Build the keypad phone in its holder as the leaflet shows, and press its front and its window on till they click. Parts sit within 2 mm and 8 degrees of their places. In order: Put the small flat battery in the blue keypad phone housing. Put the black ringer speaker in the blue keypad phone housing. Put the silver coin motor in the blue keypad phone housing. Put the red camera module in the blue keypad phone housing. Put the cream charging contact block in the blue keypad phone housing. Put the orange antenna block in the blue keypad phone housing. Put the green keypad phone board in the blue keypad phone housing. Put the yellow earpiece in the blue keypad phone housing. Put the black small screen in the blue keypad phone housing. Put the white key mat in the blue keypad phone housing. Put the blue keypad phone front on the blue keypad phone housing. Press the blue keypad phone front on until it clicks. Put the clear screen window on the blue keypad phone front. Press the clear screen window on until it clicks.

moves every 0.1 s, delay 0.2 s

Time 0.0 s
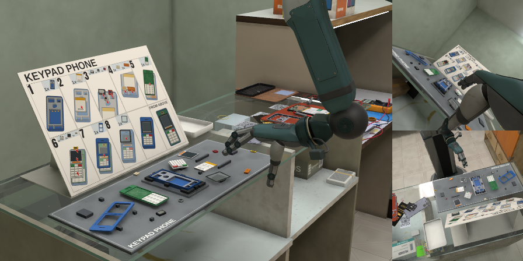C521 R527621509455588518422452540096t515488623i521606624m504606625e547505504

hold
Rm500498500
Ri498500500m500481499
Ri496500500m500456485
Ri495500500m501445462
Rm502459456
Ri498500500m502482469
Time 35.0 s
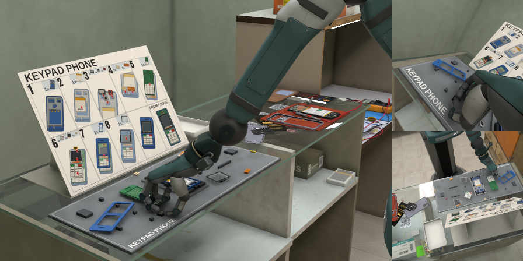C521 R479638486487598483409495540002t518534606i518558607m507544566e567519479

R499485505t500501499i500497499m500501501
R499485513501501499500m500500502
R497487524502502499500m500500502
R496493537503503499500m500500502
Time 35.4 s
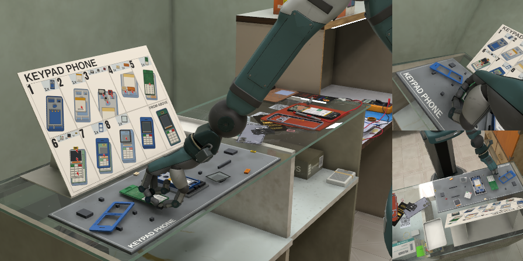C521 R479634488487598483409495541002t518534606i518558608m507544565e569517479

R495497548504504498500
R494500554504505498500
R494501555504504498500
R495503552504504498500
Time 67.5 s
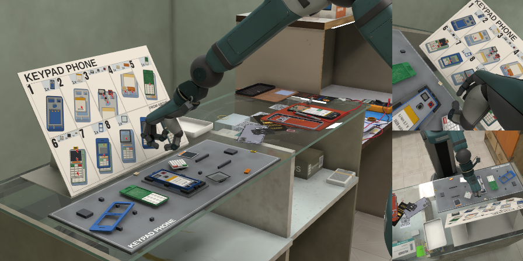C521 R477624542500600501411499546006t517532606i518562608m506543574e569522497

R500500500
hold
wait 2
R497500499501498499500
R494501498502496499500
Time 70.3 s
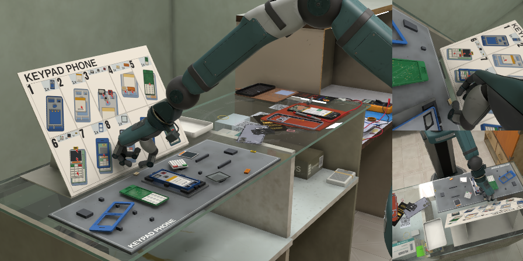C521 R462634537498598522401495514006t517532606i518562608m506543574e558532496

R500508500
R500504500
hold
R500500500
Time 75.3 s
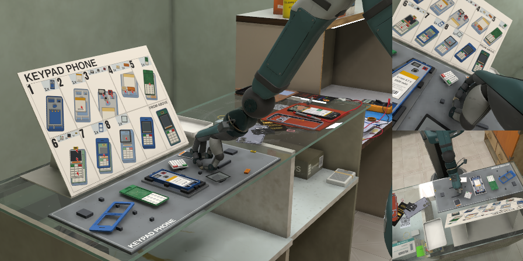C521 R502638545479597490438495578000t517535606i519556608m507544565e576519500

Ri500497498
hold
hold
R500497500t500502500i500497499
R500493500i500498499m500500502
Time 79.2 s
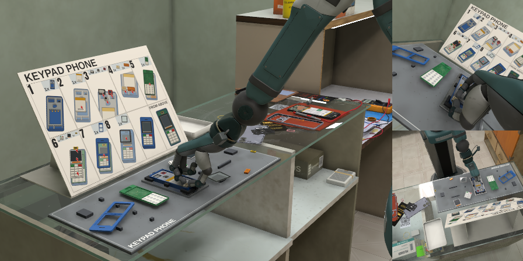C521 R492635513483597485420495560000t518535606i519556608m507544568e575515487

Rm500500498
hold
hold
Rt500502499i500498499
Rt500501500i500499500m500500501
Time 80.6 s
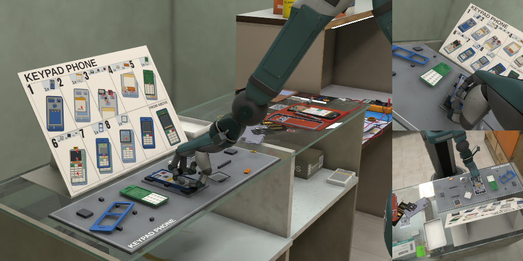C521 R492635513483597485420495560005t518532605i519560608m507544566e575515487

R501487501500500499500t500501501i500501500m500499503
R502486503500500498500t499502500i499501500m500499505
R503488505499500497500m500500506
R503491505499501497500m500500505
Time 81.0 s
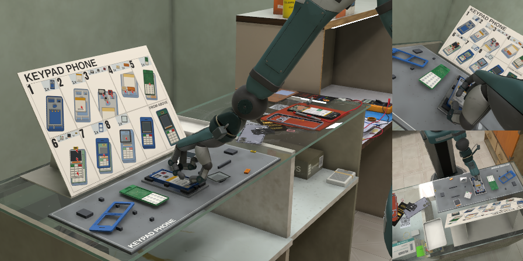C521 R493631513484598485420496560006t518531607i519560608m507544568e577514486

R503495504499501497500m500500502
Rm500500502
R501500501
hold
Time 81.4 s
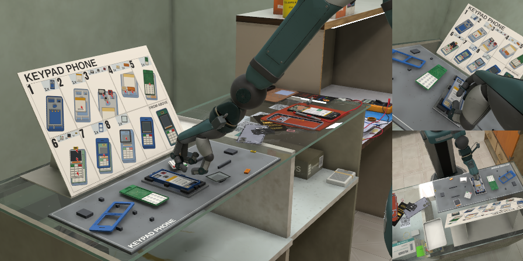C521 R494628515488598484421500561004t517533606i518561608m507543573e580512486

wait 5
R504500503t500496500i499504500
R510499507501502500500
R520499514501504500500
R529499520501505500500
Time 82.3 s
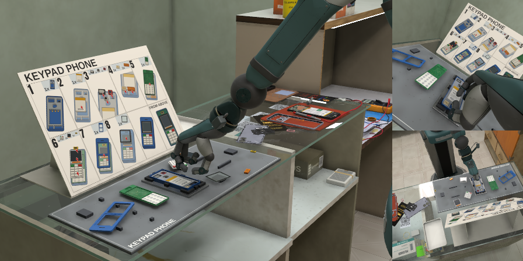C521 R495628515488598484421500561005t517532606i518562608m507543574e581512486

R537501525502507500500
R542502529502508501500
R545504531503509500500
R545505531502510500500
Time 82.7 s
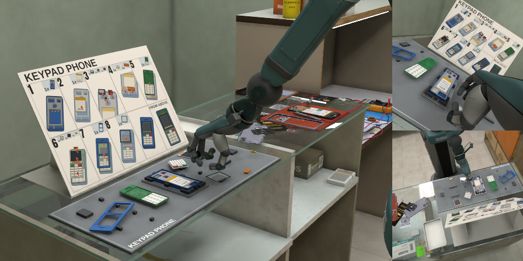C521 R506628523486598487425499566010t517529606i517565608m507543574e586510487

R540507529502509500500
R535509525502508500500
R526509519502506500500
R517507513501504499500
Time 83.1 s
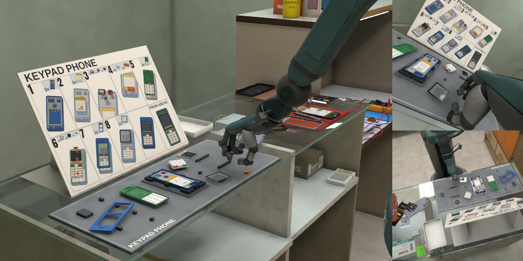C521 R523630534484598492435496576010t517529606i517565608m507543574e593508489

R509504507
hold
hold
hold
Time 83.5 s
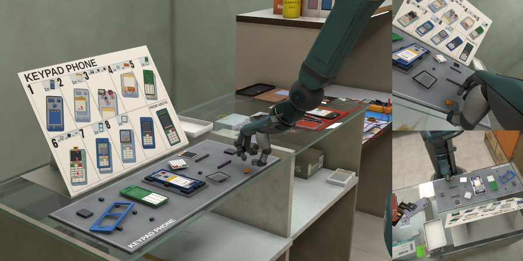C521 R530633540484599494440495580010t517529606i517565608m507543574e594508492

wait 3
R499500499
R498500499
R497503498
R496506497500499500500
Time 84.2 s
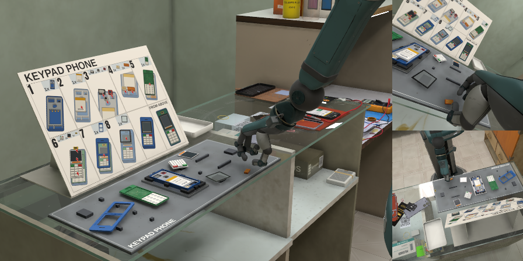C521 R530633540484599494440495580010t517529606i517565608m507543574e594508492

R497509497
R498511498
R499511499
R499508500
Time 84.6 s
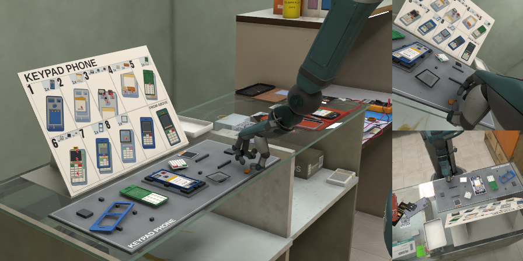C521 R529636539484599494439495579010t517529606i517565608m507543574e592509493

hold
R500501500
hold
hold
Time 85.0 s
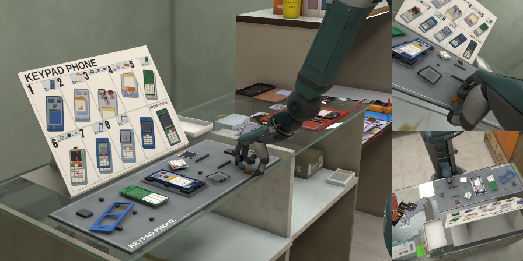C521 R529638539484599494439495579010t517529606i517565608m507543574e589511495

R499500501t501505500i501494499
hold
R499500501t500504500i501495500
Ri501495500
Ri500495500
Rt500502500i500495500
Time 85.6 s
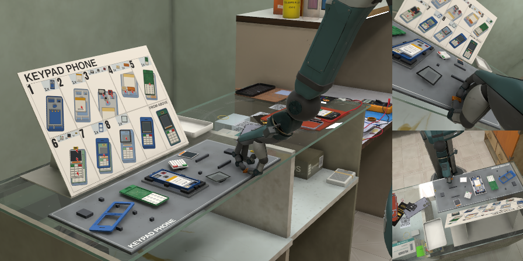C521 R529639539484599494439495579003t518533606i518560608m507543574e589511495

Rt500503500i500495500
Rt500500499i500499499
R500500500500500500500t501502498i501497497m500500497
R500498500
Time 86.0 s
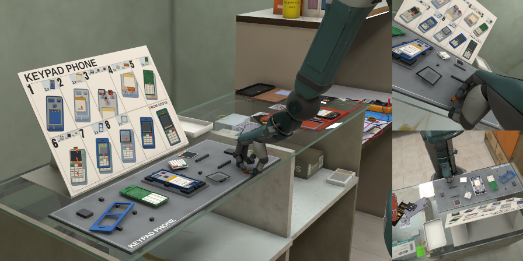C521 R529638539484599494439495579000t517534607i518556609m507543574e589511495

R500493500t501504499i501496499m500500497
R499488499t500504499m500500497
R497486498m500500497
R489486493500498501500m500500497
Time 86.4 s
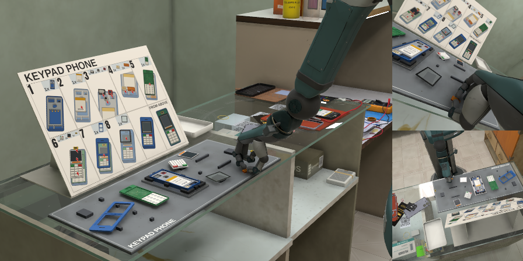C521 R529638539484599494439495579000t518534606i519555607m507543571e590510494

R480488487499496501500
R469492480499494501500t500504498i500497498m500500497
R462497474498492502500
R457500470498492502500
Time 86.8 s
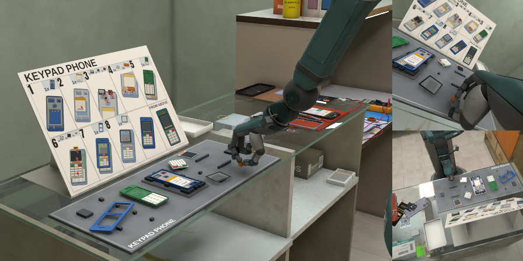C521 R524632537483598493437495577000t518534607i519555608m507543568e592508491

R456501469498492503500m500501498
R458503471498493503500
R464505475498494502500
R474504481498496501500
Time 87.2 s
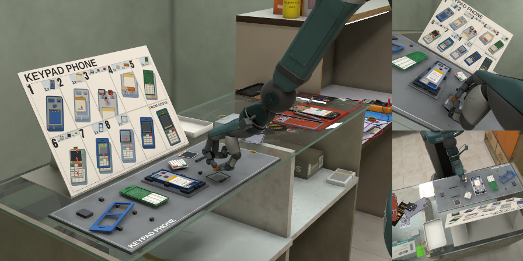C521 R508631526482598488428495570000t518534607i519555608m507544565e585510489

R484503487
R493502493499499501500
hold
R499500499
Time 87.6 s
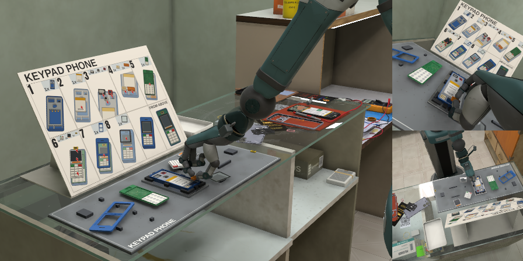C521 R496633518481597485424495565000t518534607i519555608m507545564e579513488

hold
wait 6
R500501501
R500503501
R500505500
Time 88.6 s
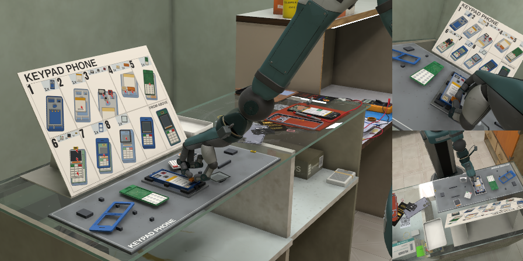C521 R496633517481597485424495565000t518534607i519555608m507545564e578514488

R500505500
R500504500
R500502500
R500502500
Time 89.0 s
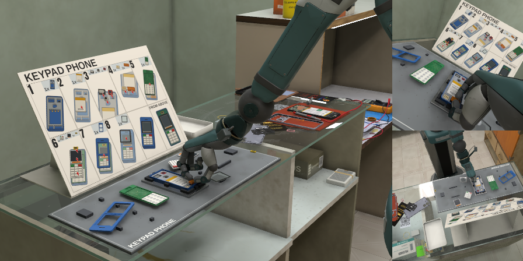C521 R496634517481597485424495565000t518534607i519555608m507545564e577514488

hold
hold
Rt500503499i501495497
hold
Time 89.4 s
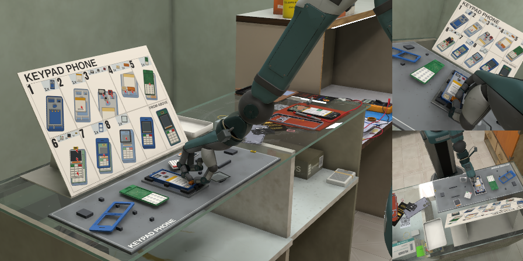C521 R496635517480597485424495565000t518535606i519555609m507545564e577514489

hold
hold
hold
hold
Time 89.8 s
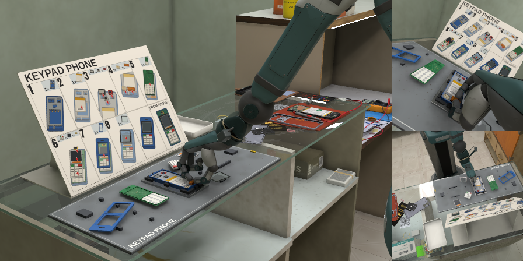C521 R496635517480597485424495565000t518535606i519555608m507545564e577514489

hold
R500500500
hold
hold
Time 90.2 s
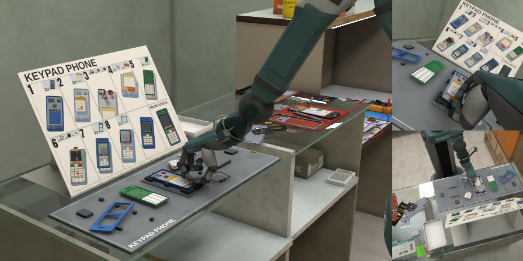C521 R496635517480597485424495565000t518535606i519555608m507545564e577514489

hold
Rt500502499i501497498
Rt500501500i500499500
Rt500499500i500501500
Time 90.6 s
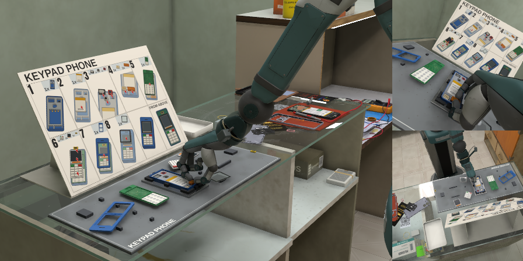C521 R496635517481597485424495565000t518534606i519555608m507545564e577514488

Rt500496501i499503500
Rt500495500i499504500
Rt500496500
Ri500502500
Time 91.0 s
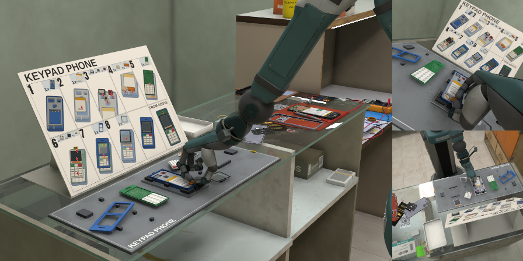C521 R496635517481597485424495565002t518534606i519556608m507545564e577514488

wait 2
Rt500499501
hold
R500498500
R500495501
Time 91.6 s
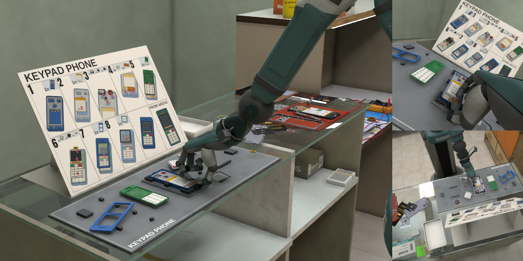C521 R496635517481597485424495565007t518530606i518560608m507545564e577514489

R501490502501499499500t500501500i500502500m500500502
R502487503501498498500t500503500m500499505
R503487505501498496500m500500506
R504489507502497494500m499500506
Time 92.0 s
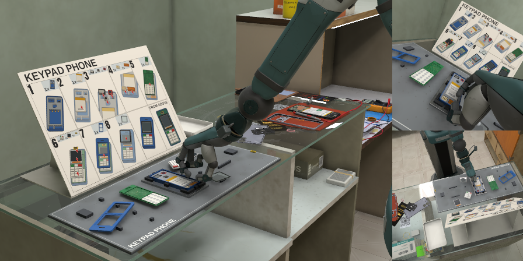C521 R496632518482597485424495564007t518530607i518560608m507544565e578513488

R504493506502497494500m499500505
R503497504501498496500i500500499
Rm500500502
hold
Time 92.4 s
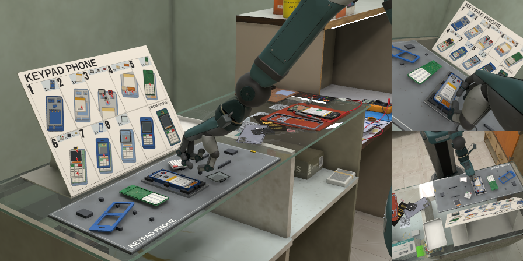C521 R498628520489599487421500561005t518532607i518562608m506544572e582512487

Rm500500501
R501500500
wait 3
R495500496t499488501i498512500
R488500490499499501500t497483501i497517501
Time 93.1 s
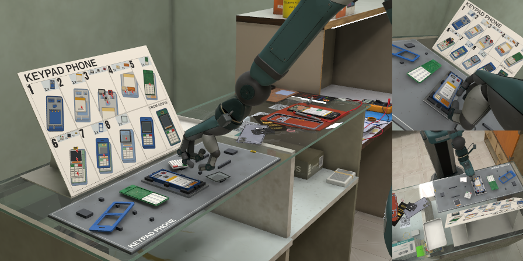C521 R498628520490599487421500561005t518533607i518562608m506544574e582511487

R477501481497499503500i498515501
R468502473495500505500t499492500
R463505468494500506500
R464507469494500505500
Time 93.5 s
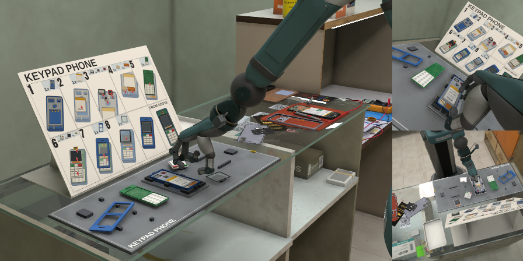C521 R495628517489598485420500560024t516520608i516574608m506544574e580513487

R473507476496500504500t500499500
R483505484497500503500
R493502491
R497500496
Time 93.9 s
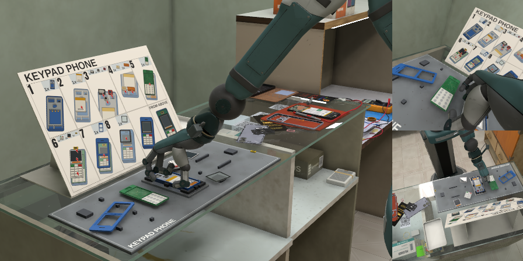C521 R479631504482596478420499560031t516515608i516579609m506544574e571517484

hold
hold
hold
hold
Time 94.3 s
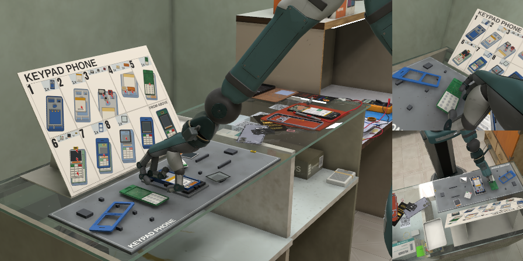C521 R477631502481595476420499560032t516515608i516579609m506544574e570518484

hold
R499500499
R498500498
R497503497499500500500
R496506495
R496509495499500501500
R498511497
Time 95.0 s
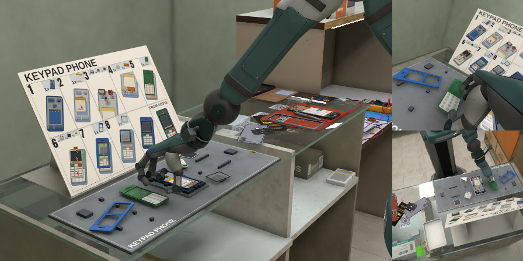C521 R476631501481595476420499560032t516515608i516579609m506544574e569518484

R499510499
R500508499
R500505499
hold
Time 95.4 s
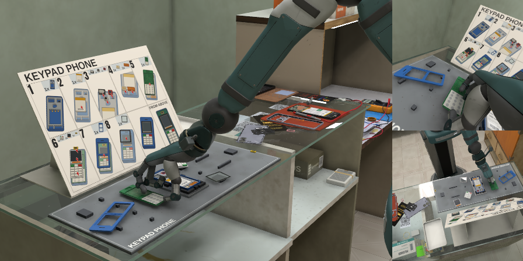C521 R475636500480595475420499561032t516515608i516579609m506544574e566520484

hold
Rt501505499i501495500
hold
hold
R500501500t499499500i499499499
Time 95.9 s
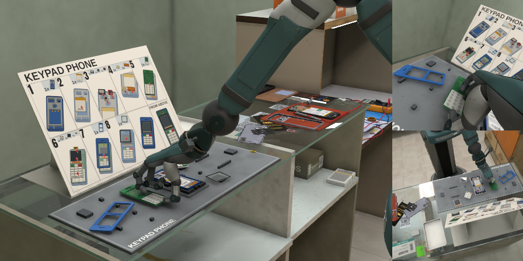C521 R475636500479595475420498560030t516516608i516578608m506544574e566521484

Rt500501500i500497499m500500499
Rt500503500i500496499m500500497
hold
Rm500500497
Rm500500497
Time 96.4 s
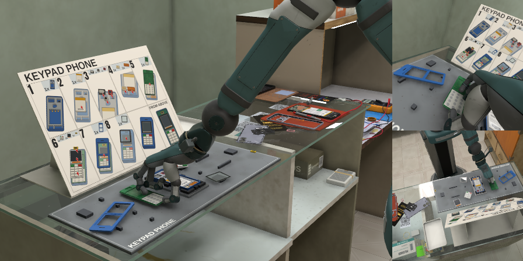C521 R475637500480595475420499560029t516516608i516576607m506544573e566521484

Rm500500497
Rm500500497
R500500500
R500499500t500503499m501500497
R500496500
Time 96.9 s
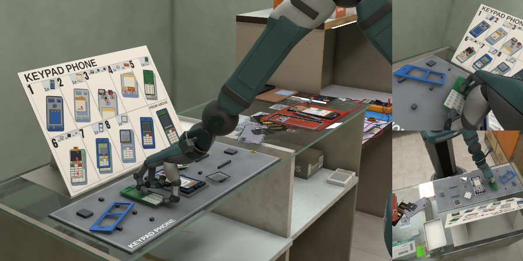C521 R475637500480595475420499560028t516516608i516576607m506544568e566521484

R500494500
R502492501
R504491504500500499500
R509490510502500498500
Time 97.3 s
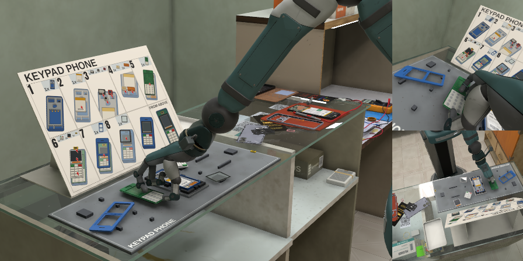C521 R475635500480595475420499560028t516516608i516576608m507544565e566520484

R514490516503500498500
R519491521504499497500
R523493525505499496500
R524497526505499496500
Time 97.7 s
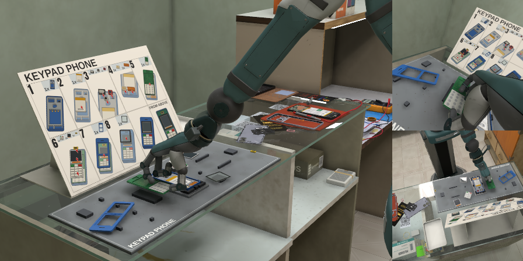C521 R480631505482596478420499560028t516516608i516576608m507544565e570517484

R522500525505499497500
R517503520504499497500
R511504514
R507503508501500499500
